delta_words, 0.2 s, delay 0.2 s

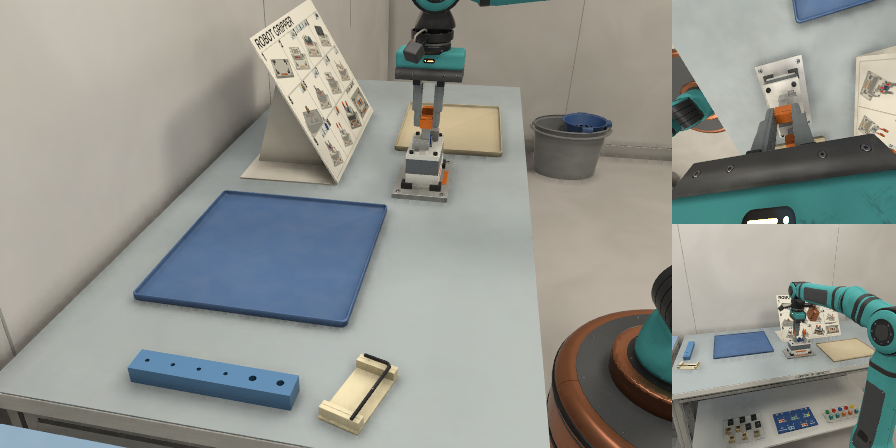R 152 364 1031, -1 100 -2, -97 -1 24, 21. Camera 495, -1 48 87, 100 2 0

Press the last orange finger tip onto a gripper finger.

R left 6 down 1 tipnear 1 tipright 5 close 20
